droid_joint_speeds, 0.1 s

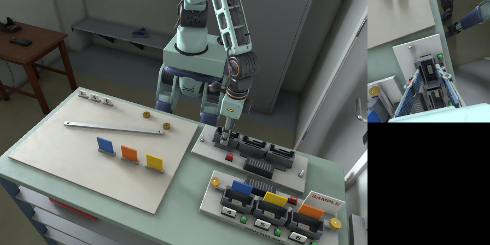R joints -17 32 21 112 -18 39 -36, 403 254 939, 0 0 -100, -100 9 0, 43. Torso joints 405. Base. Camera 1070 285 1616, -69 -20 -70, -32 95 5

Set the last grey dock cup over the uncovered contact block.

[0.02, -0.04, 0.01, 0.05, 0.03, -0.02, 0.01, 0.76, -0.001, 0.000, 0.000, 0.00]
